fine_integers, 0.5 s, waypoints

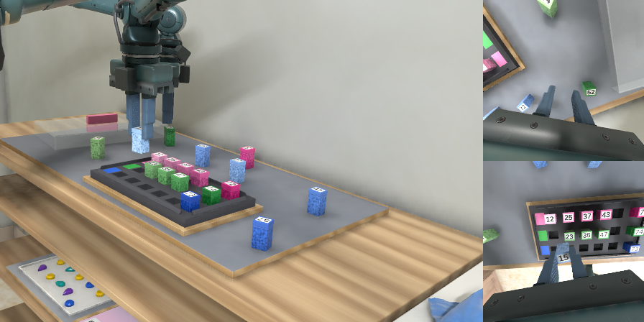R 397 111 119, 1 0 -100, 40 -91 0, 24. L 527 307 96, -1 -1 -100, 43 90 -1, 33. Base. Camera 83 -792 358, 48 83 -29, 87 -49 6
39724,11138,11916,-30720,-6494,-149,2359,52725,30656,9558,-6986,-30579,109,3274,0,0,0

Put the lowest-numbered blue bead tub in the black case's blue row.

36660,12955,8213,-31178,-4052,-7,1374,55625,36374,7702,-2003,-31305,15,3274,3,0,0
